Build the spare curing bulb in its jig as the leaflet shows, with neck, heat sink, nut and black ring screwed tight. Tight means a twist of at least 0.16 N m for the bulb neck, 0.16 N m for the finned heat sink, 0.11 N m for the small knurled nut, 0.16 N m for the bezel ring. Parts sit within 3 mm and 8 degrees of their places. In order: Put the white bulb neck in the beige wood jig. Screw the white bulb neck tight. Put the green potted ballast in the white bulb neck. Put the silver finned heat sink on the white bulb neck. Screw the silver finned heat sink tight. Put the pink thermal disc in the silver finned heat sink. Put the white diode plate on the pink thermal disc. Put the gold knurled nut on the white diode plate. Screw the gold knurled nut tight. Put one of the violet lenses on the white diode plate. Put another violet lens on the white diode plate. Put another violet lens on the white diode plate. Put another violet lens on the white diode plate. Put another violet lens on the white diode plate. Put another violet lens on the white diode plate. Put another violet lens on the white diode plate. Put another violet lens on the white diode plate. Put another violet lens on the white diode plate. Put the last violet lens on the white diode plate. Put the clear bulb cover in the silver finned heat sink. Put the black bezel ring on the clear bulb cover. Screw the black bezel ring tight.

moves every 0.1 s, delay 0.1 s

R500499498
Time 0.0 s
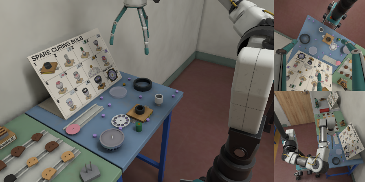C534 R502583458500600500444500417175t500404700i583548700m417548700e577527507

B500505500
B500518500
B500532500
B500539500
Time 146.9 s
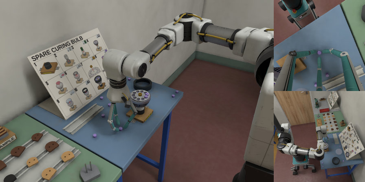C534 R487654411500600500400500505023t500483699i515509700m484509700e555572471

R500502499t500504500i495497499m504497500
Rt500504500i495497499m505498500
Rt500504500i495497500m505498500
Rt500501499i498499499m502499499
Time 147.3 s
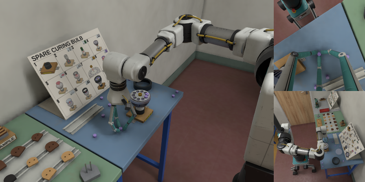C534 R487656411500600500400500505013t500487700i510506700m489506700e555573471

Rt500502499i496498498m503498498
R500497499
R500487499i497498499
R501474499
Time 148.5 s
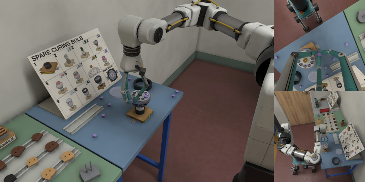C534 R502627428497600498400497506012t500487699i510506699m489506699e580558485

R533496537
R523506526499500500500
R512508512
R505504504
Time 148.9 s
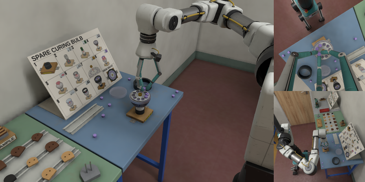C534 R513626440496600496400496507012t500487699i510506699m489506699e595560490

hold
hold
hold
R499504499e501501500
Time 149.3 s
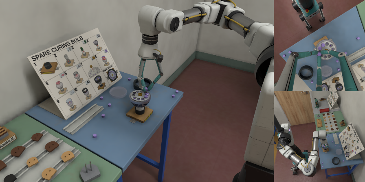C534 R513626441496600496400496506012t500487699i510506699m489506699e595560490

R499508498e501501500
R499509498
R500506498i497499499m502498499
Rt500501500i499500500m501499500
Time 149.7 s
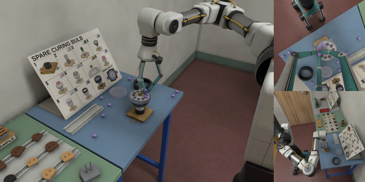C534 R513629441496600496400496506012t500487699i510506699m489506699e595560490

R501501499t500499500i501500500m499500500
Rt500498500i502500500m499501500
Rt500498500i502501500m498501500
hold
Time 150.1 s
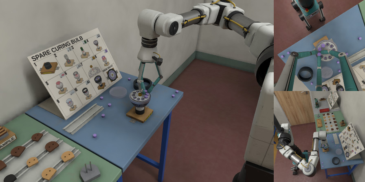C534 R513630441496600496400496506015t500485699i512506700m488506699e595561490

R500499498
Rm499501500
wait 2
R499490499
R497481499500499500500t500498500i503502500m498501500
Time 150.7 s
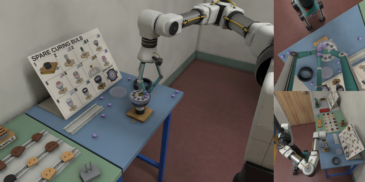C534 R513629441496600496400496506017t500485699i512507700m487507699e595560490

R486479502500494500500t500497500i504503500m497502500
R473485504501488500500t500497500
R460499507502482499500i502501500
R452511508502479499500
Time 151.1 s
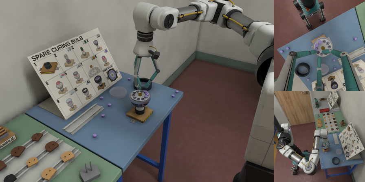C534 R505624443497600496400496495025t500482699i516510700m484509699e588558488

R450522509502478499500
R450527509502478500500e462512485
R452531509503479500500
R453533509503479500500
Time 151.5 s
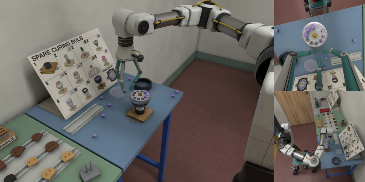C534 R486634447499600498406499466025t500481699i516509700m484509699e574562483

R456536508502481500500
R461536507502483500500
R471531505502487501500
R481525503501491501500
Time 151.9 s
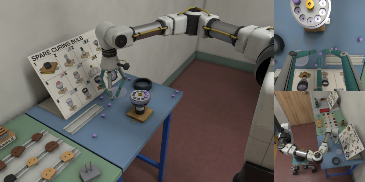C534 R474645450501600499414500449025t500481699i516509700m484509699e562569476

R491515501
hold
hold
hold
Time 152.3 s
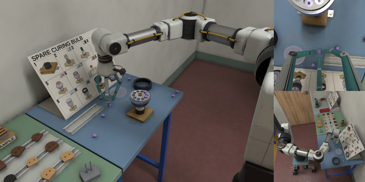C534 R472649450500600500416500446025t500481699i516509700m484509699e561571475

R500504499
R500510499
R500515499
R500515499t500503500i497498500m502499500e499506499
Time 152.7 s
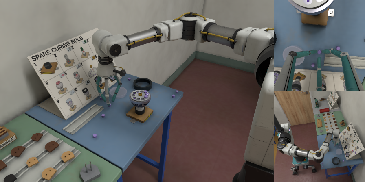C534 R472653451500600499416500446025t500482699i516509700m484509699e560573475

R500510499t500505500i495497500m504498500
R500505499t500505500
Rt500505500i495497500m504498500
Rt500505500i495497500m504498500
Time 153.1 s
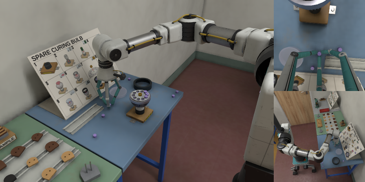C534 R472656451500600500416500446013t500488700i511506700m488507700e560573475

Rt500505500i495497500m504498500
Rt500502499i496498498m503498499
Rt500502498m504498498
R501498499
R502488499
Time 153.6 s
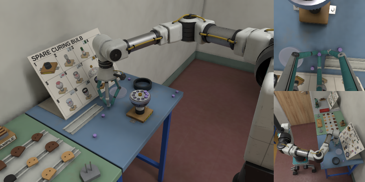C534 R472656451500600500416500446012t500488699i510506699m488507699e560573475

R505476498m503498499
R514462496
R526455494499500500500
R539452493e530477519
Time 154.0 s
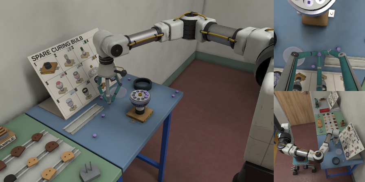C534 R476645450499600500416499446012t500488699i510506699m488507699e564569477

R547453492498500500500e537478521
R552458491498500500500e542480521
R555463490497500500500
R556469490
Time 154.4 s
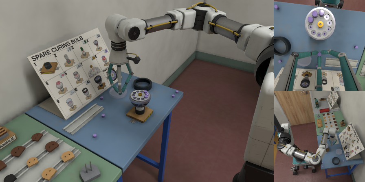C534 R490632447498600498416498446012t500488699i510506699m488507699e578561485

R554476490497500500500
R543488492
R530499494
R515504496
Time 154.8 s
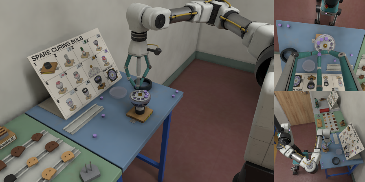C534 R508625444497600495416495446012t500488699i510506699m488507699e592560489

R506503497
hold
R500499498500500499500
hold
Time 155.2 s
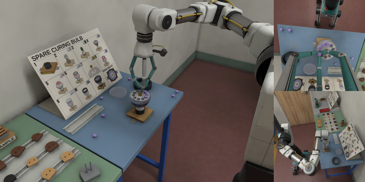C534 R510626444498600495416496446012t500488699i510506699m488507699e592560489

hold
R501501498500500502500
R501503498499500503500
R501506498499500504500
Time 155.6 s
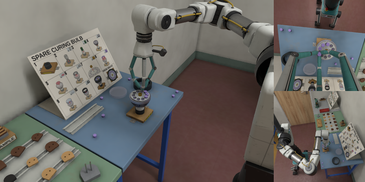C534 R510627443497600495416494446012t500488699i510506699m488507699e593561489

R501507498
R500506498500500502500
R500504498t500501500i498498499
Ri499499500m501500500
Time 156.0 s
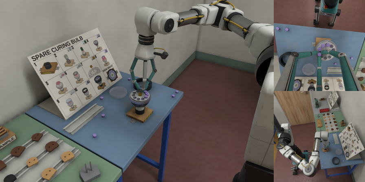C534 R510629443494600494416492446012t500488699i510506699m488507699e595563490

R501501499t500499500i500501500m499500500
Rt500499500i501501500m499501500
Rt500498500i502501500m498501500
hold
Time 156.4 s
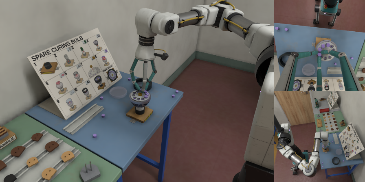C534 R510630443494600494416492446015t500488699i512507700m487508700e595563490

hold
R500499498t500498500m501500500
hold
hold
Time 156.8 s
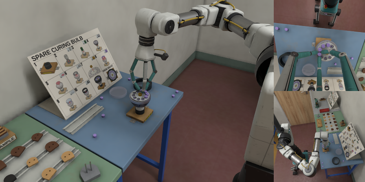C534 R510630443494600494416492446017t500485699i513507700m487508700e595563490

hold
R499489498i501501500
R496481497501499500500t500498500i503502500m497501500e497489499
R484478494501494500500t500497501i503502500
R472486490502488500500t500497501m497501500
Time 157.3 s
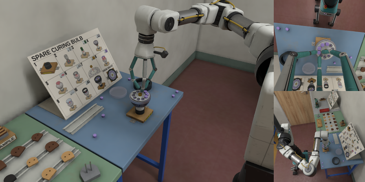C534 R508625443494600494417492445021t500484699i515509700m485509700e593560489

R458499486503482499500i501501500
R451511484503479499500t500499500
R448521483503478499500t500499500
R449527483503478499500
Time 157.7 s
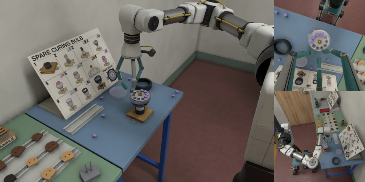C534 R492627439497600496432495427024t500482700i516509700m484509700e576561483

R451531483503478499500e453513475
R452533484503479500500e456514473
R455535485503480500500e459516472
R460535487502483500500e464518473
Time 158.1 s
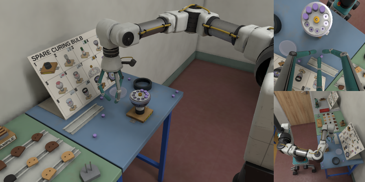C534 R475639434500600498453498412024t500481700i516509700m484509700e559565474

R470532490502487500500
R480526493501491501500
R490515496
hold
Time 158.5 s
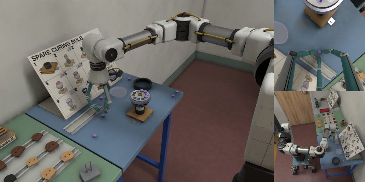C534 R467649431500600500465500406024t500481700i516509700m484509700e551571468

hold
hold
R500505499
R499510499
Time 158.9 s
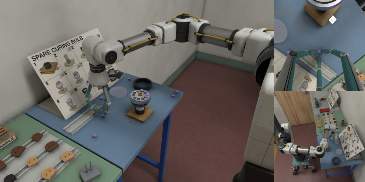C534 R466650431500600500465500406024t500481700i516509700m484509700e551571468

R499515499
R500515499t500503500i497498500m503499500
R501511499t500505500i495497500m505498500
Rt500505500m505498500
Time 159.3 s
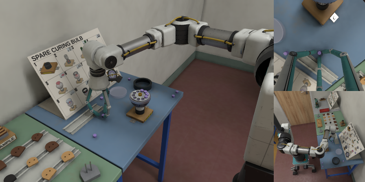C534 R466655432500600500465500406017t500485700i512507700m487508700e551574467

R500501499t500505500i495497500m504497500
Rt500505500i495497500m504497500
Rt500501500i499499500m504497500
Rt500504498i495497497m504498498
Ri495497497
Ri495497498
Rt500503499i496497499
